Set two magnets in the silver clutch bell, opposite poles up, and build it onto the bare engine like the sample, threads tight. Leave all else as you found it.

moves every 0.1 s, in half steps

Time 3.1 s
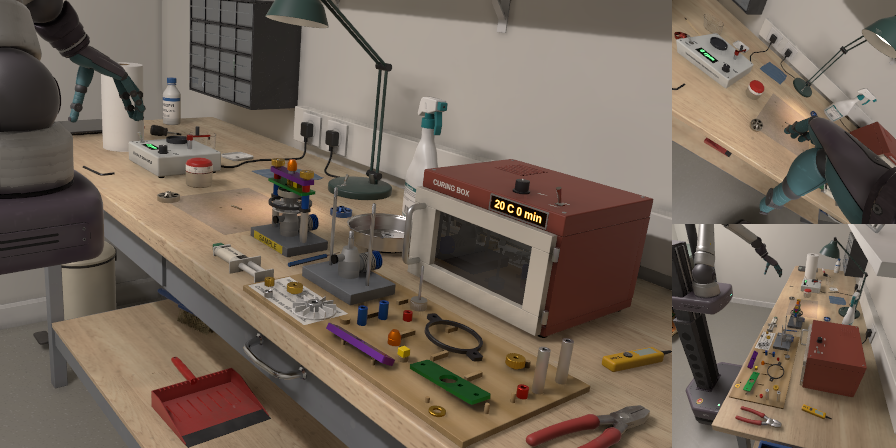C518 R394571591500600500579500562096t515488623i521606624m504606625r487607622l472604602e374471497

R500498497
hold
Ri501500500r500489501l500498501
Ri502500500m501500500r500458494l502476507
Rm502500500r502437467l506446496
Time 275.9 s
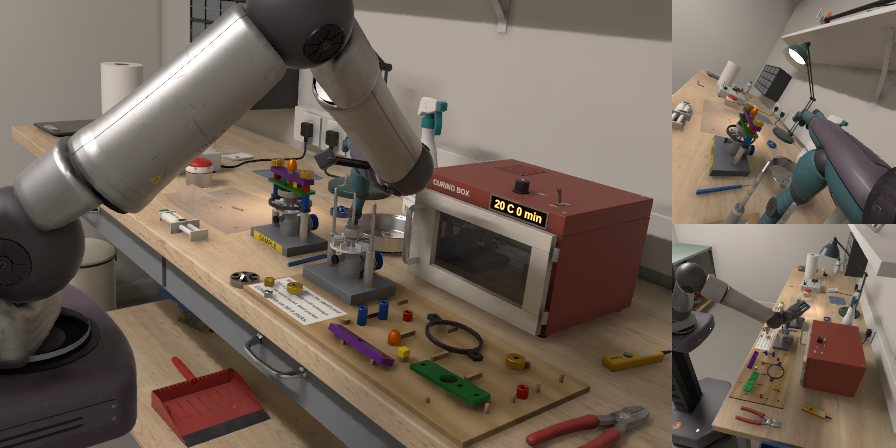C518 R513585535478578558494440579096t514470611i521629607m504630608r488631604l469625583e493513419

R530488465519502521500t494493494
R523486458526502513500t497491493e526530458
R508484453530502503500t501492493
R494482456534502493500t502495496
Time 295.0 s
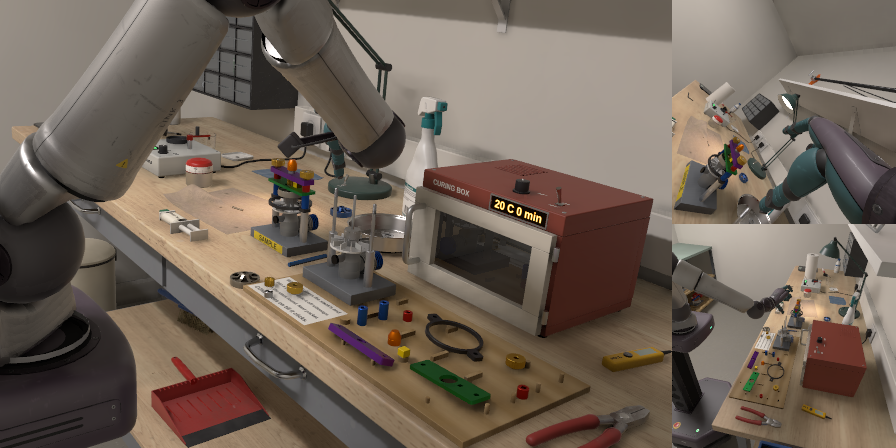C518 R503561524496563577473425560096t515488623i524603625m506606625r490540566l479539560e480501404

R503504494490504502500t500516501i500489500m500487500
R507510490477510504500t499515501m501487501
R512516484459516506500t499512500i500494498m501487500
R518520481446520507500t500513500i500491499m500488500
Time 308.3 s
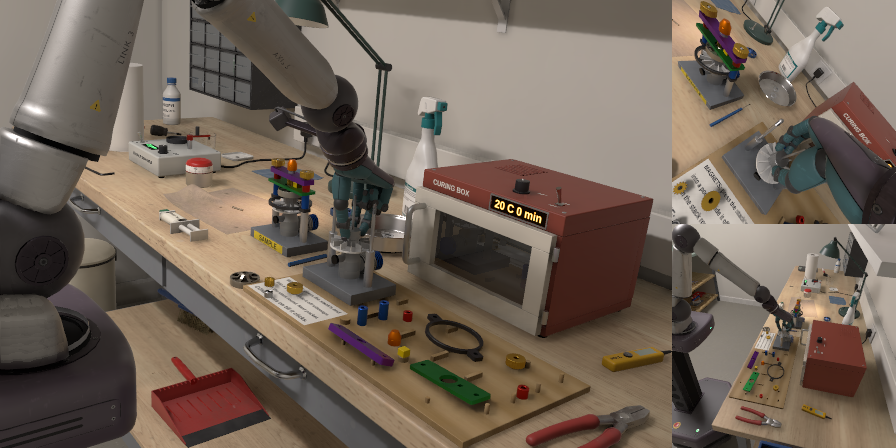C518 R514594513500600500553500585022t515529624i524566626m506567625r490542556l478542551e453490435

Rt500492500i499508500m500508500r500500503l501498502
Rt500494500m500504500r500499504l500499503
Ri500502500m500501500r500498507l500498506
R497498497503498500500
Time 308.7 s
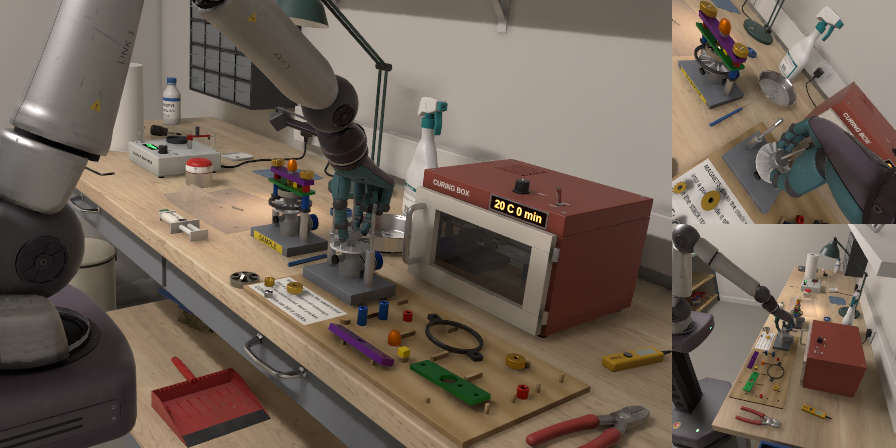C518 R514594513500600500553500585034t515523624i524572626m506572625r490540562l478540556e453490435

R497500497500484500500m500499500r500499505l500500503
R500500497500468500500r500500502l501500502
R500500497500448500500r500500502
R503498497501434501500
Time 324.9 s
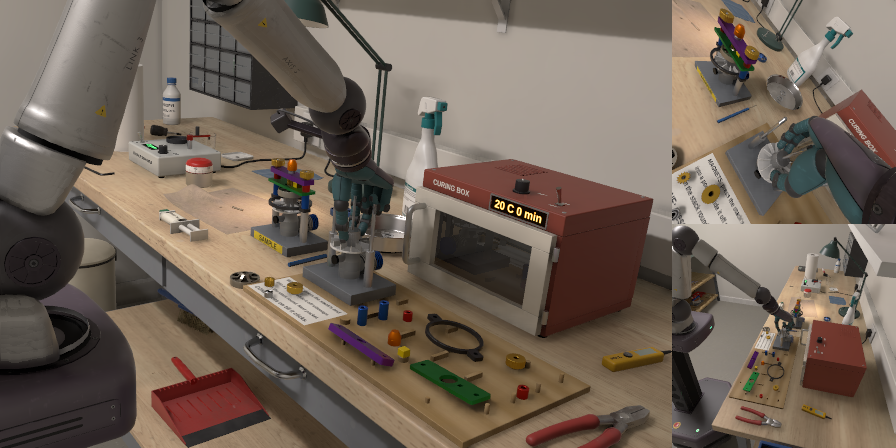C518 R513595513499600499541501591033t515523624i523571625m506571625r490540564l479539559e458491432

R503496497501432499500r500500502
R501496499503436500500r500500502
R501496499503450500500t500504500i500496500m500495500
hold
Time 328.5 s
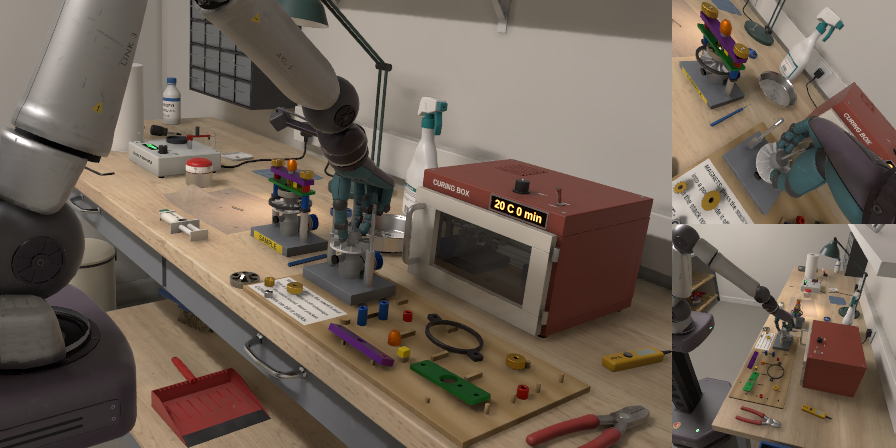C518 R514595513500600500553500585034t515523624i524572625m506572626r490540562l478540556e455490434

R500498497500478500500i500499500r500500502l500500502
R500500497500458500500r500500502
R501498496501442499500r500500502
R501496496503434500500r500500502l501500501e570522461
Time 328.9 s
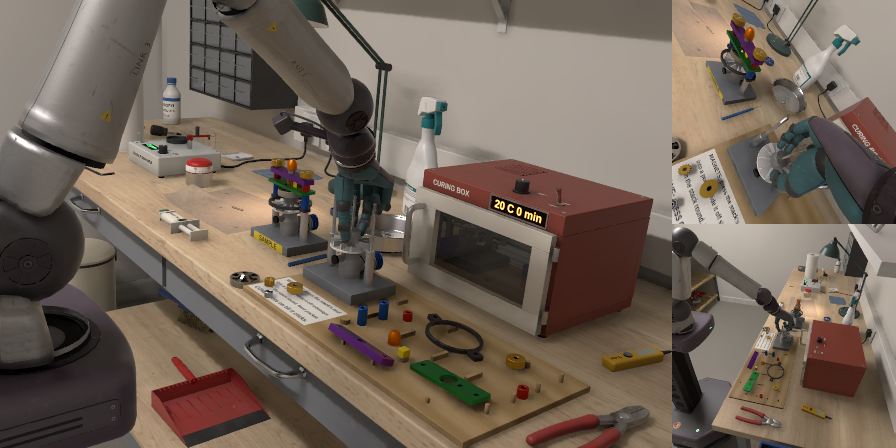C518 R514595513500600499532501595033t515523624i524571625m506571625r490540565l478540558e461492430

R500496497503436500500
R501496499503450500500t500504500i500495500m500495500l501499501
Rl500499501
R500498497i500495500m500495500
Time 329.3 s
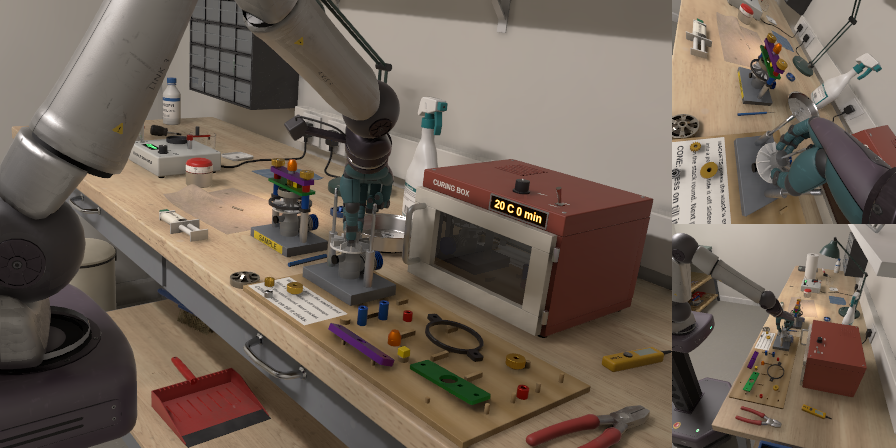C518 R514595513500600500507500600025t515526624i524567625m506566625r490540566l479539559e469495426

R499496499500494500500t500503500i500495500m500495500
Ri500495500m500495500
Rt500503501i500499500m500500499
R498500496t500503500
Rt500504500
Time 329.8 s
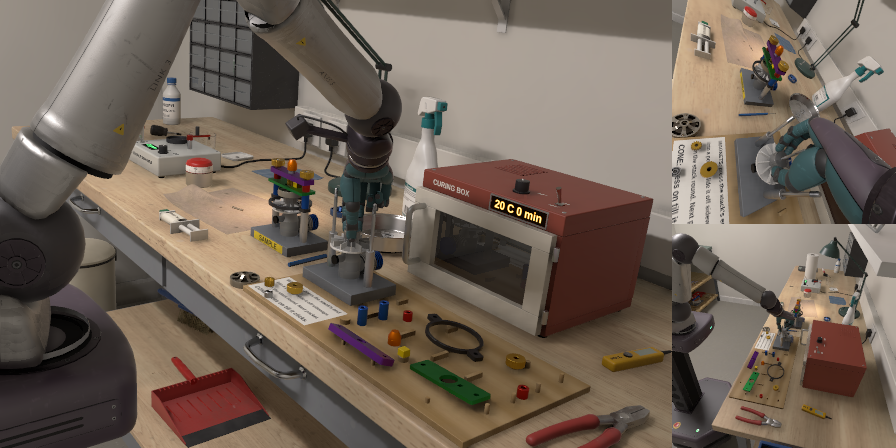C518 R514594513500600500505500600021t515529625i524565626m506566625r490540566l479539560e470495426

Rt500505499i499495499m500496499
Rt501514496i499489497m500491497r500501498l500500498
Rt502524491i498485495m500486495r500500497l501500497
Rt503527489i498484494m499486494r500500497
R498498496500506500500i497485495m499486494r500500497l501501497
R498498496500516500500r500500497
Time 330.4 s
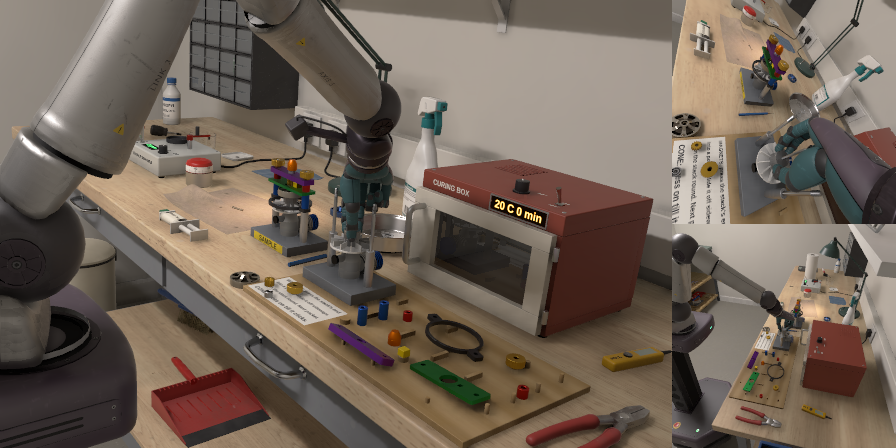C518 R514595513500600500506500600016t515532624i525562625m506564625r490540562l479539556e470495426

R500498497500530500500r500500497l500500498
R499498499500542500500r500500497l500500498
R499498499500550500500
R499498499500554500500i497484494r500501498l500501498
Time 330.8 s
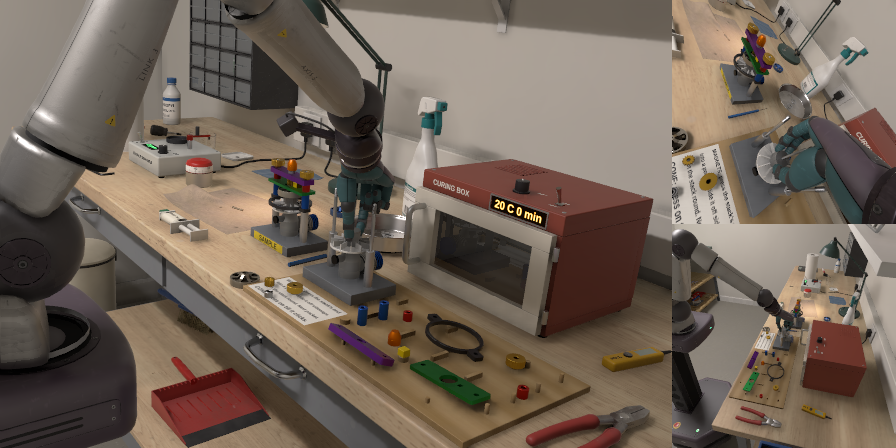C518 R514595513499600500529500596016t515532624i524563626m506564625r490540559l479540553e464493428

R500498497500552500500
R500498497501546499500
R498498496501536499500r499501499l500501499
hold
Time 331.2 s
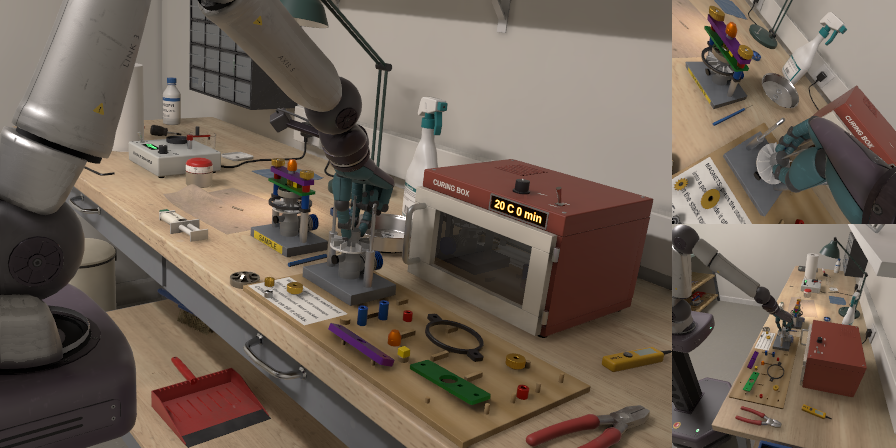C518 R514595513500600500549500587016t515532624i524563625m506564625r490541557l478541552e456491433

hold
Rr500501499
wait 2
Rt502520493i498488496m500490496
Rt501507498i499496499m500496499
Rt500499500i500501500m500501500
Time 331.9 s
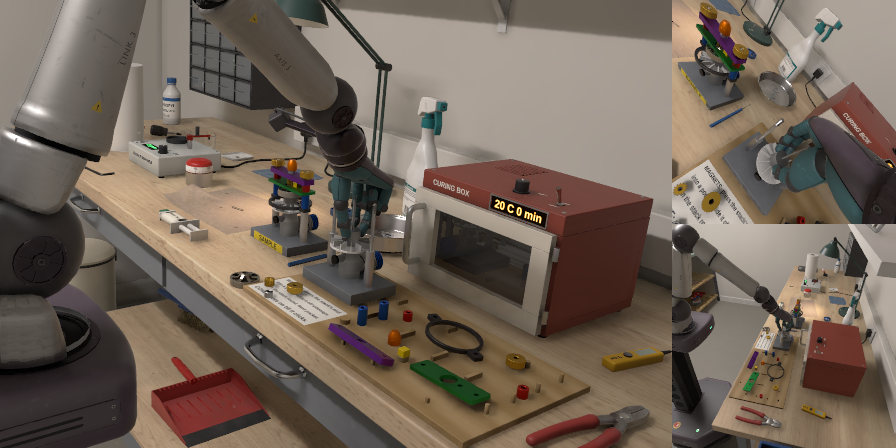C518 R514595513500600501553499585017t515532624i524563626m506564625r490542556l478542551e454490434

Rt500497500i500503500m500503500
Rt500495500i500504500m500504500
Rt500492500i500507500m500507500r500500503l500499501
Rt500494500r500499504l501498505
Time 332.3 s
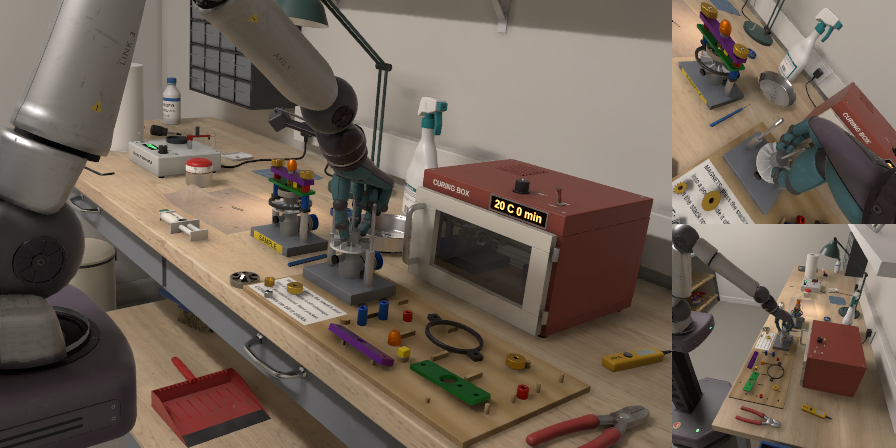C518 R514595512500600500553500585028t515526624i524569626m506570625r490542557l478541552e454490434

Ri500502500m500501500r500498507l500499504
R500498497500498500500l500499502
R500498497500484500500r500499505l500500502
R500500497500468500500r500500502
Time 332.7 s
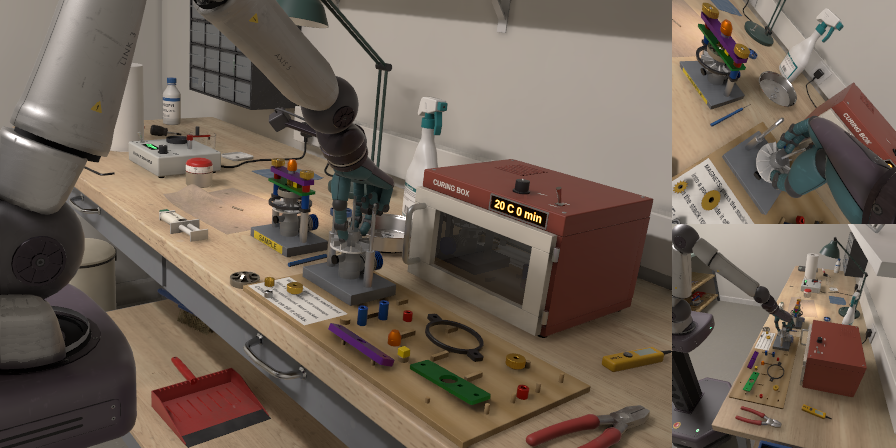C518 R514595512500600500552500586033t515523624i524571626m506571625r490540564l478540556e455490434

R499500499500448500500r500500502
R501498499500436500500l500500502
R501494499500434500500
R500494497503442500500t500504500i500494500m501495500l501499502
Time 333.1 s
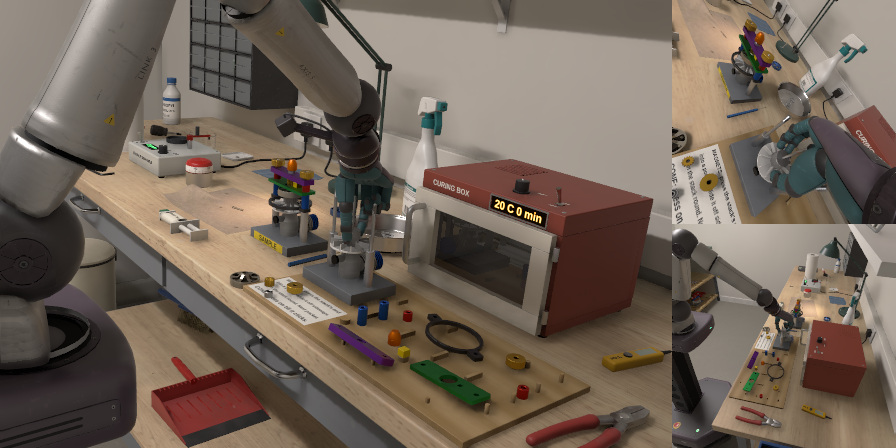C518 R514595513500600499523501597033t515523624i524571626m506571625r490540566l478540558e465493428

R500496497503460500500
Rt500504501i500493500m500495500
Rt500503501i500493500m500499500
Rt500504500i500498499
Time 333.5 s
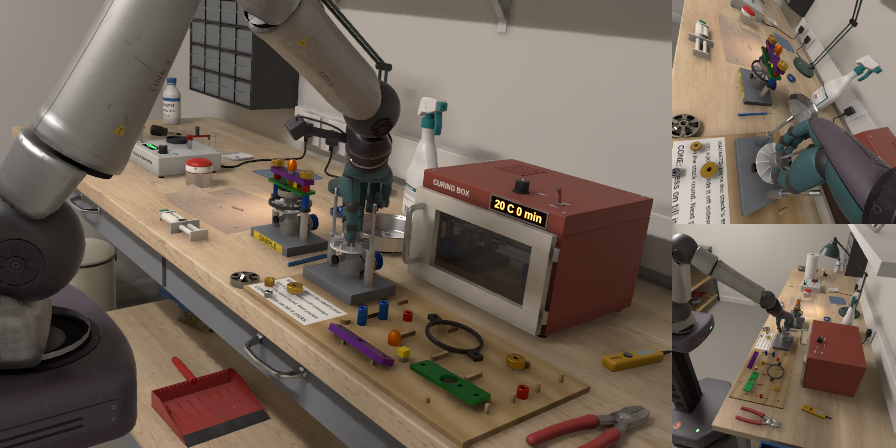C518 R514594513500600500506500600023t515527625i524564626m506566626r490540566l479539559e470495426

Rt500506500
Rt500506500
Rt500502499i499498499m500498499
Rt501511496i498492498m499493497r500500498l500500499
Rt502521492i498487496m499488495r500500497l500500497
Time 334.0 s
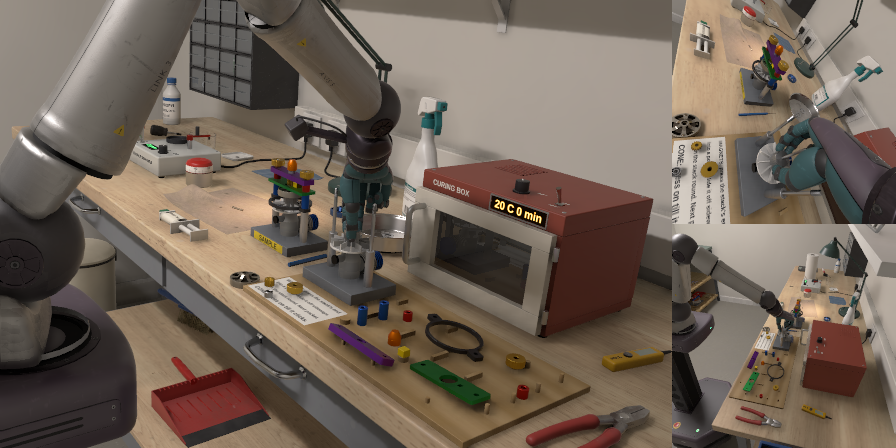C518 R514595513500600500506500600018t515531624i524564625m506565625r490540565l479539559e470495425

Rt503527489i498484495m499486495r500500497l501500497
R499498499500510500500r500500497
R499498499500522500500r500500497l501501498
R499498499500536500500t503523491i497487496m500489496r500500497l500500498
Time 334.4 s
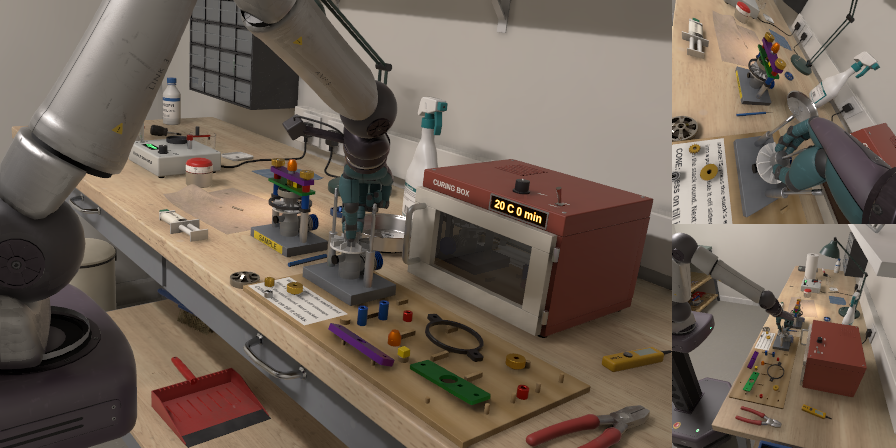C518 R514595513500600500513500599016t515532624i525563625m505564625r490540561l479539555e469495426

R499498499500546500500t502518494i498490497m500492497r500500497l500500498
R499498499500552500500r500500497l500500498
R500498497500554500500l500501498
R500498497500550500500r500501498l500501498
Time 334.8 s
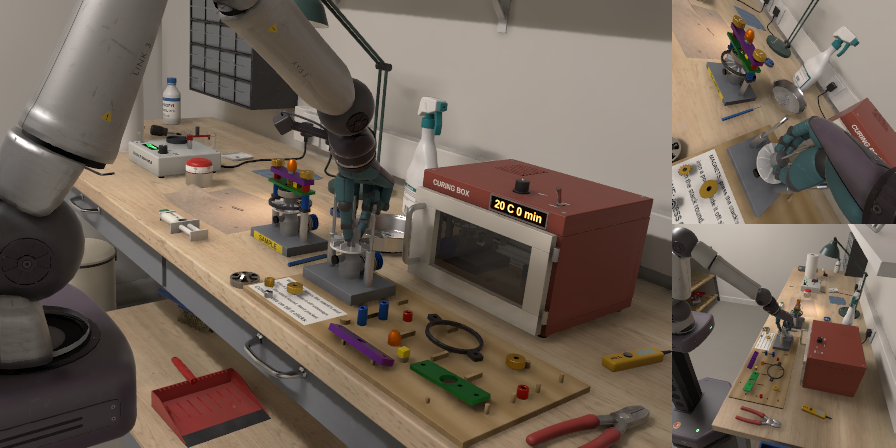C518 R514595513500600500536500593017t514532624i525563625m506564625r490540559l479540553e461492430

R500498497500542500500
R500498497500528500500
Rr499501499l500501499
hold
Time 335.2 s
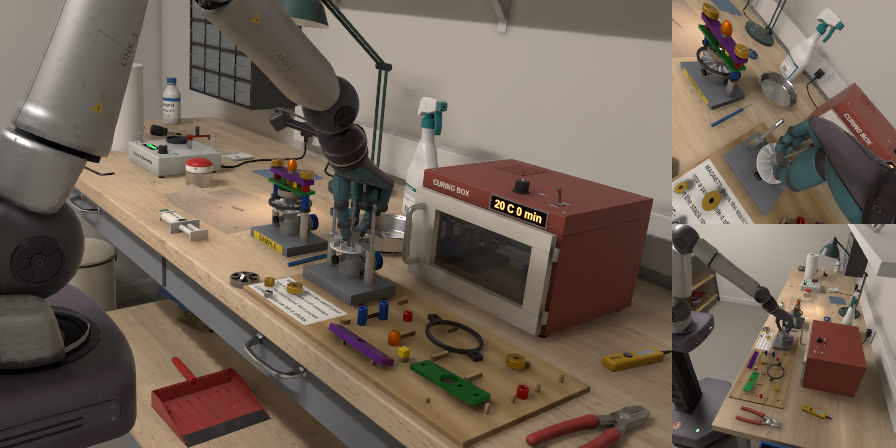C518 R514595513499600500553500585017t514532624i525563625m506564625r490541557l478541551e455490434

hold
Rt503520493i497489496m500491496r500502499l500501500
Rt503523492i497488496m500489496
Rt504525490i497486495m500488495
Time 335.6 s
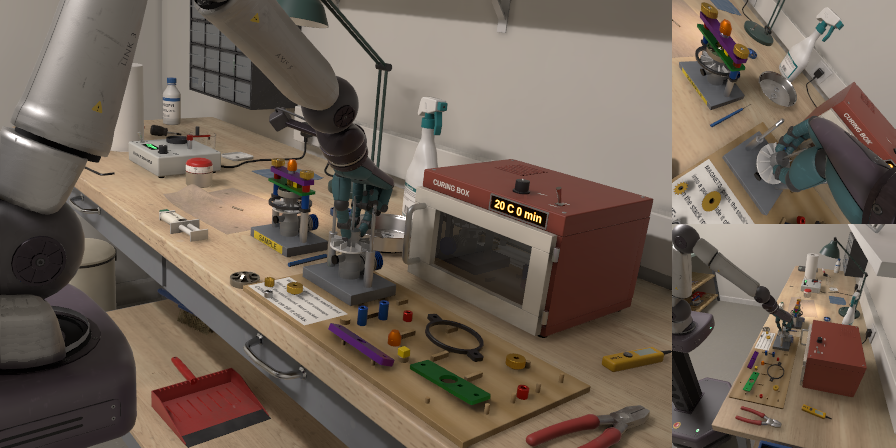C518 R514595513500600500553500585017t515532624i524563625m506564625r490543556l478542551e455490434

Rt504527489i498485495
Rt503521492i498489496m500491496
Rt501507498i499496499m500497499
Rt500499500i499501500m500501500
Rt500497500i500503500m500503500
Rt500495500i500505500m500505500
Rt500492500i500507500m500507500r500498503l501498503
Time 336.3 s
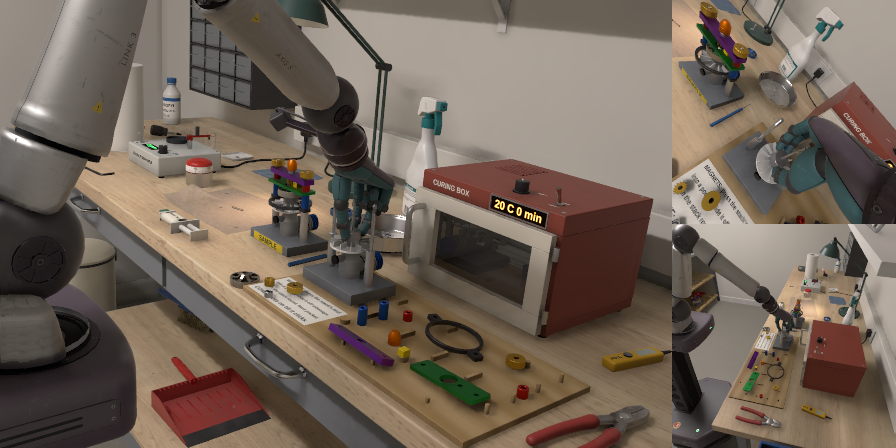C518 R514595513500600500553500585026t514527624i524568625m506569625r490543556l478542551e455490434

Rt500494500m500503500r500498506l500499503
Ri500502500r500500505l500499504
R497498497500498500500r500500503
R497498497500486500500t501500500r500500502
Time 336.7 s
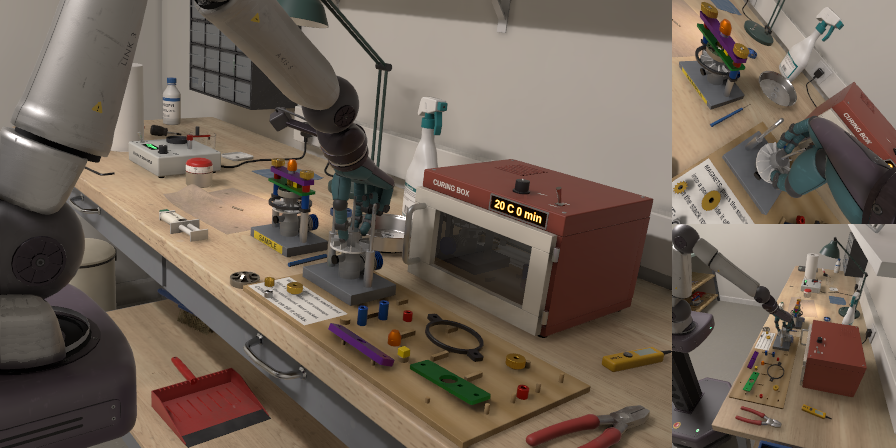C518 R514595513500600500553500585034t514523624i524571626m506571625r490541562l478540556e455490434

R500498497500468500500r500500502l500500502
R500500497500448500500r500500502
R503498497501434499500r500500502
R501496499503432500500l501500501
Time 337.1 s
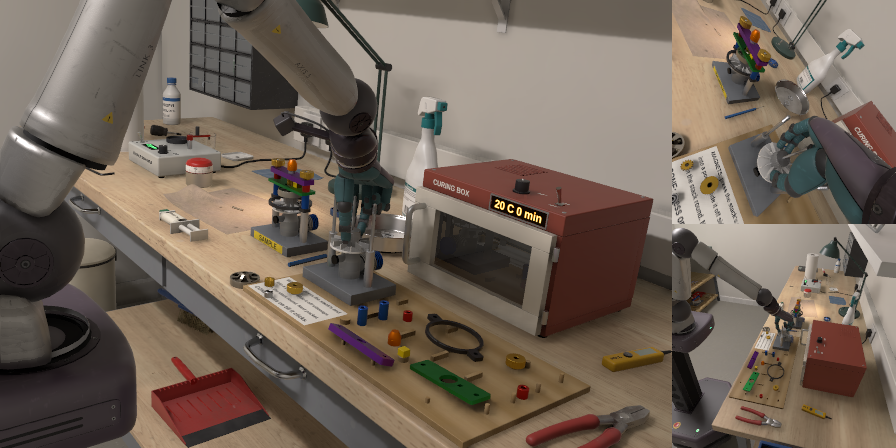C518 R513595512500600499527501596033t515523624i524571626m506571625r490541564l478540557e462492429

R501494499503440500500t500504500i500494500m500495500r500499502l501499502
R500496497503460500500
Rt500504500i500494500m500495500
Rt500504500i500494500m500495500
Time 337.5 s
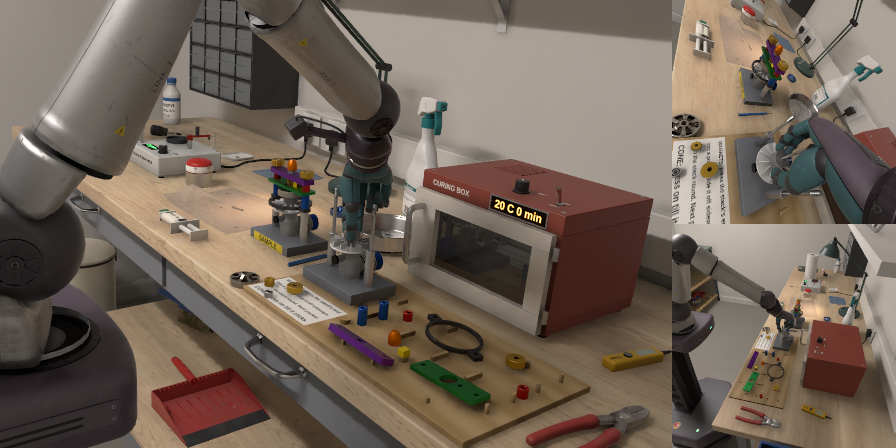C518 R514594513500600500506500600024t515527624i524565626m506566625r490540566l479539559e470495425

R499498499500496500500i500494500m501500500
Rt500504500i499499499m500501499
R498500496t500501500i499500499
Rt501509498i499492498m499494499r500500499
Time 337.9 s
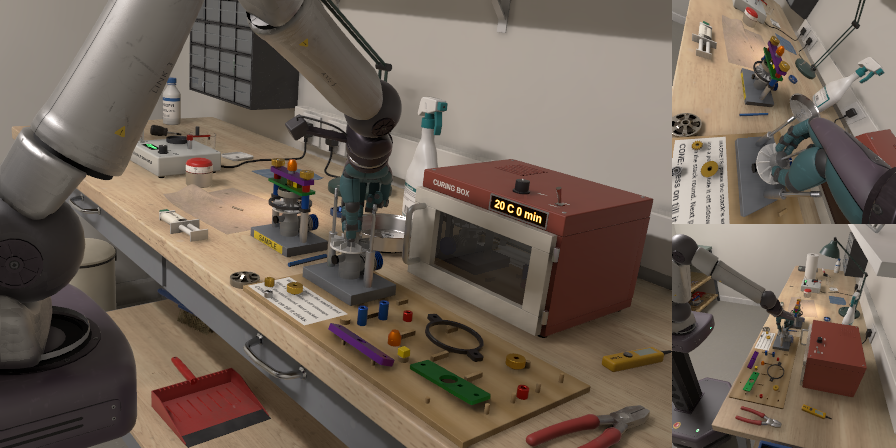C518 R514594513500600500505500600021t515529624i524564625m506567625r490540566l479539559e471495425

Rt502519494i498486497m499488497r500500497l500500497
Rt502526490i497482495m499485495l501500497
R500498497500502500500i497484494r500500497
R500498497500512500500t503526490i497483494m500486495r500500497l501501498
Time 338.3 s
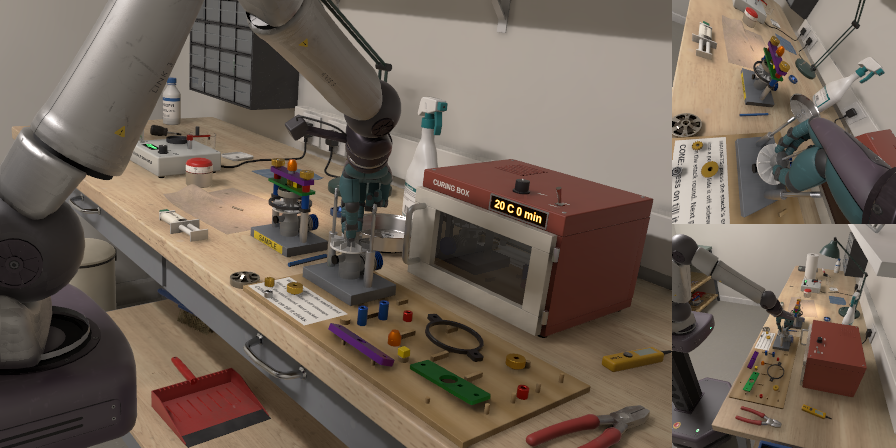C518 R513594513500600500505500600016t515531624i524561626m505564625r490540563l479539556e471495425

R500498497500524500500m501486494l500500498
R500498497500536500500r500500497l500500498
R500498497500546500500i497484494l500500498
R500500494500552500500m499486494r500501497l500501498
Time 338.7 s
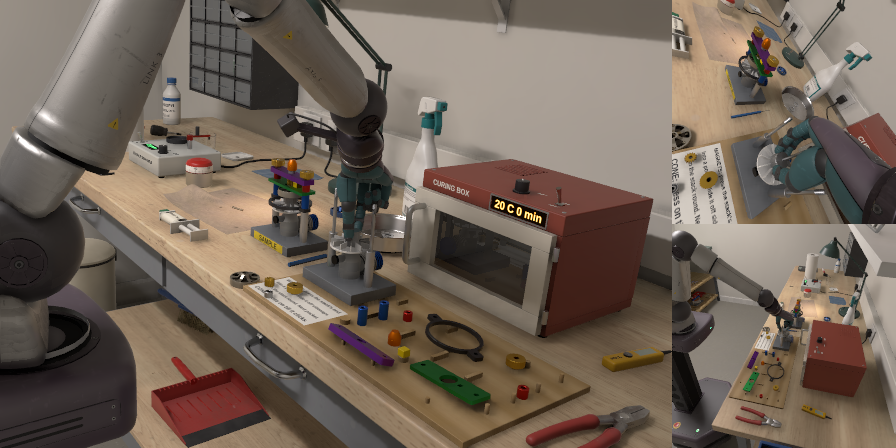C518 R513595513500600500524500597016t515531624i524560626m507564625r490540559l479540553e466493427

R501500496500556500500
R500498494500552500500
R501498496500544500500r500501498l500501498
hold
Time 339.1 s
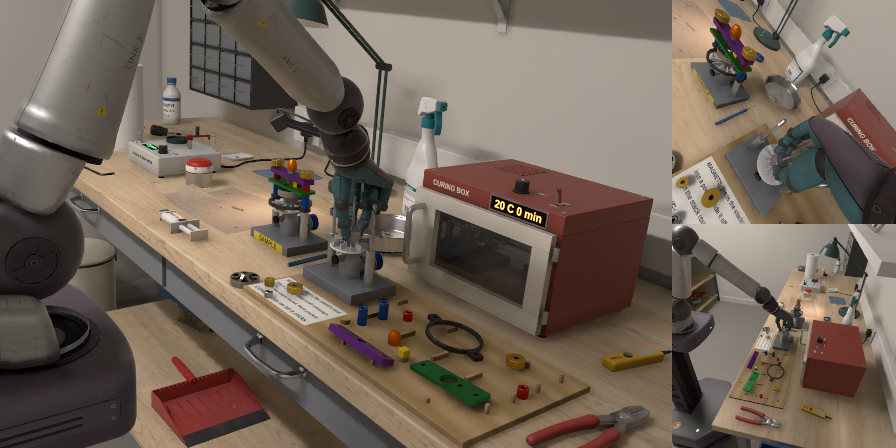C518 R513595513499600500549500587016t514531624i524560626m507564625r490541557l478541551e458491432

R501498493500516500500
Ri498486494m499485493r499502499
hold
hold
hold
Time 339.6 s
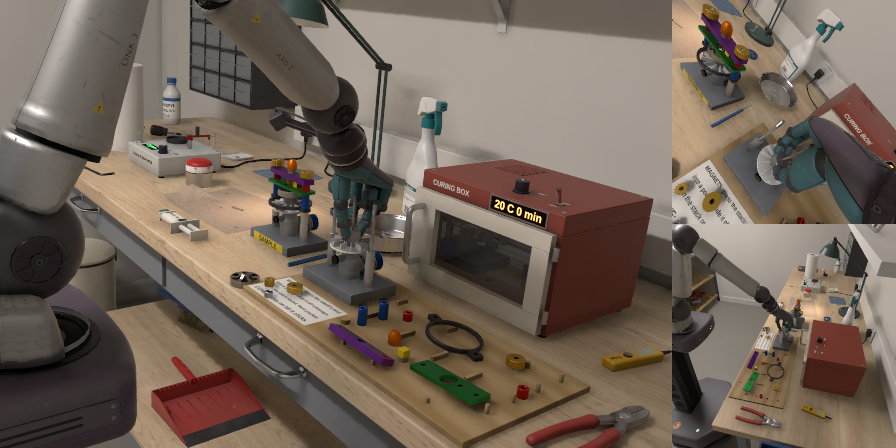C518 R513595513500600500553500585016t515531624i525560625m507564625r490543556l478542551e455490434

Rt504520493i497490497m499488495
Rt501507498i499497499m499496499
Rt500499500i500501500m500501500
Rt500497500i500502500m500503500
Rt500495500i500504499m500504499
Rt500492500i500509499m500507499r500498504l500499504
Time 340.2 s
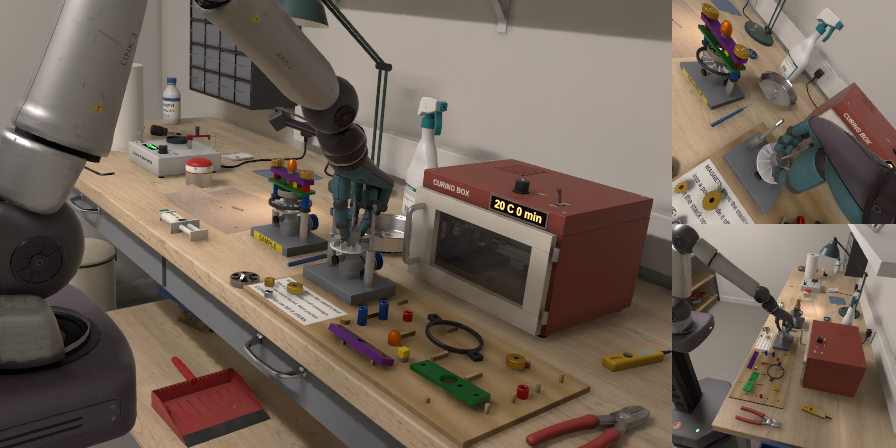C518 R513594513499600500553500585023t514528624i526564626m507568625r490543556l478542551e455490434

Rt500494500i499509499m500505500r500499503l500499503
Ri498507500m500501500r500498506l501498505
R499500499500498500500i498501500r500499504l500500503
R500500497500484500500t501500500r500500504l500500503
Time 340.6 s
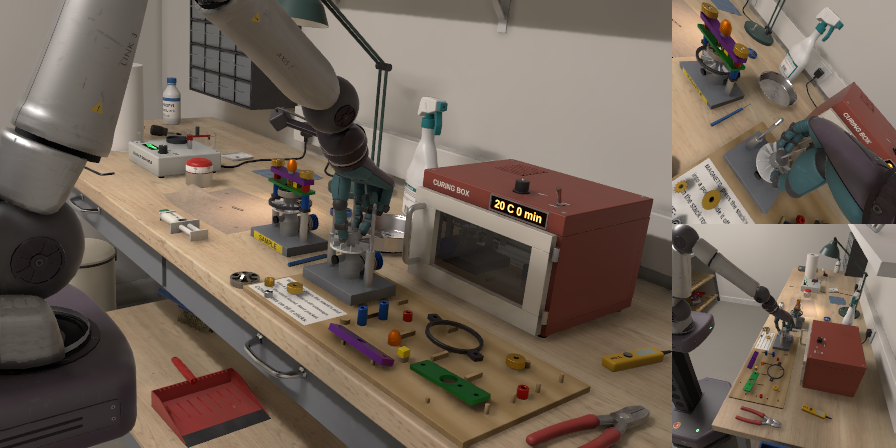C518 R514595512499600500553500585035t514523624i524573625m507572625r490541561l478540555e455490434

R500500497500468500500i500498500r500500502l500500502
R501498496500448500500r500500502
R501496499501436499500r500500502l501500501
R501494499503434500500r500500502l501500501e567524464
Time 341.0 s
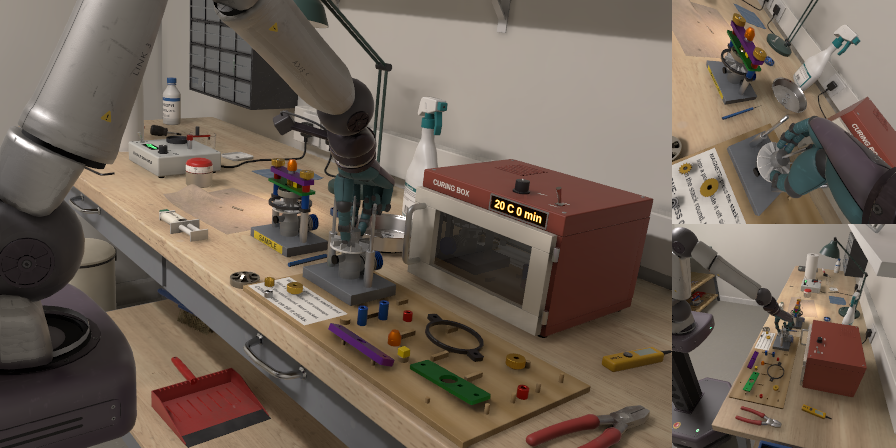C518 R514595512500600499532501595034t515523624i524571625m507572625r490541565l478540558e463492429

R501494499503442500500t500504500i500496500m500496500r500499502l501499502
R500496497503460500500r500499501
Ri500496500m500496500
Rt500503500i500496500m500496500
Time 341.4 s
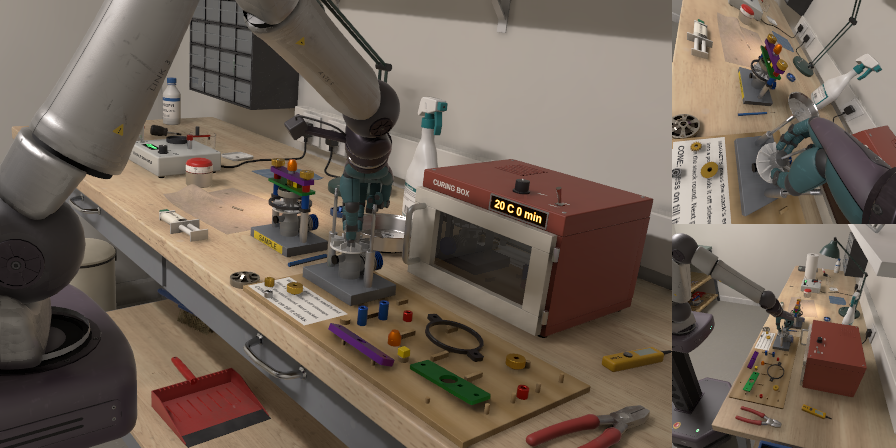C518 R514594512500600500507500600026t515526624i524567625m507568625r490540566l479539560e470495426

Rt500503500i500496500m500495500
Rt500503500i500501500m499500500
Rt500503500
Rt500503500
Rt500503500
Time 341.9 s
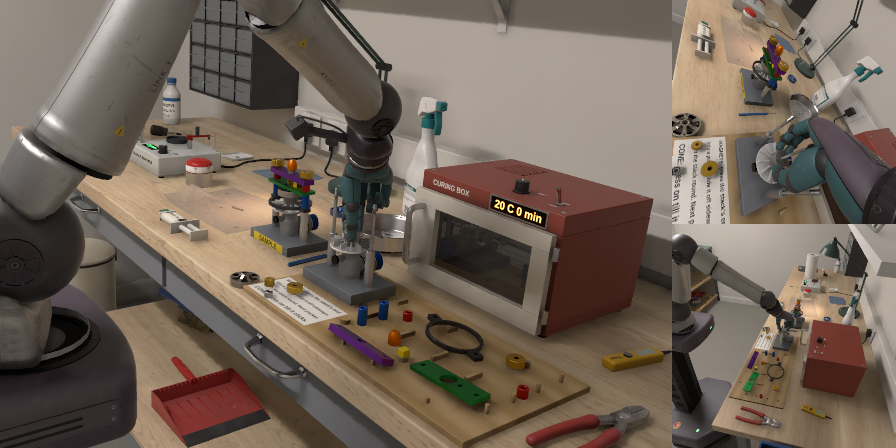C518 R514594512500600500506500600022t515531624i524567625m506568625r490540566l479539560e470495425

Rt500503500
Rt500504499i499498500m500497499r500500499
Rt501514495i499492498m500492497r500500497l500500498
Rt502524491i498488497m500487495l501500497
Rt502525490i498487496m500487495r500500497
R499498499500502500500t502525490m500487495r500500497l501501497
R499498499500510500500r500500497
R499498499500522500500r500500497l500500498
